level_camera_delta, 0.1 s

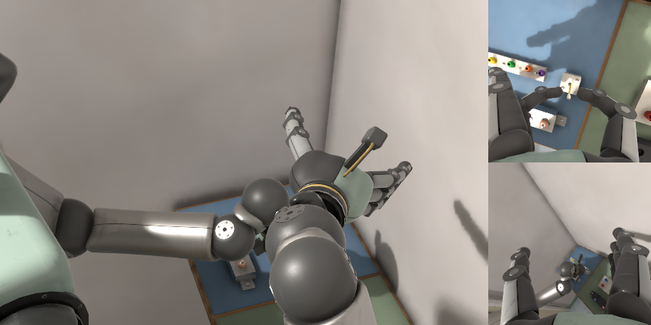R 127 617 698, 27 29 92, 84 40 -38, 126, tips 0 -75 145, 23 74 147, 0 74 147, -23 74 147. L 96 1079 914, 24 93 27, 49 13 -86, 20, tips 0 20 129, 23 -98 133, 0 -18 130, -23 -103 129. Base. Camera 1902, 1 67 74, 100 -1 0

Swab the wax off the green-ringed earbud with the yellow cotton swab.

R499500500500500500500 L505508504500500500501t500500500i500496496m500499500r500500499 B500500500
